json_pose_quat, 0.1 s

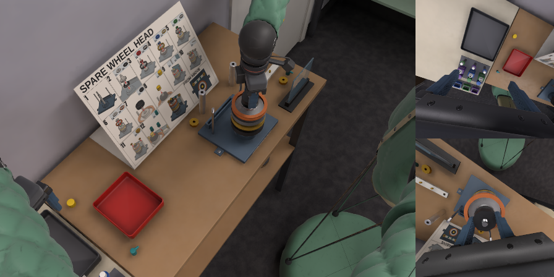R 525 7 1041, 0 0 -100, -59 81 1, 44. L 708 594 1186, 0 0 -100, 0 -100 0, 110. Camera 298 659 1903, 26 -47 -84, -88 -47 -1
{"right": {"position": [0.525, 0.007, 1.041], "rotation": [0.001, 0.309, -0.951, -0.003], "gripper": 0.044}, "left": {"position": [0.708, 0.594, 1.186], "rotation": [0.001, 1.000, 0.000, -0.001], "gripper": 0.110}}

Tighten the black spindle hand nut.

{"right": {"rotation": [0.001, 0.082, -0.997, -0.003], "gripper": 0.034}}
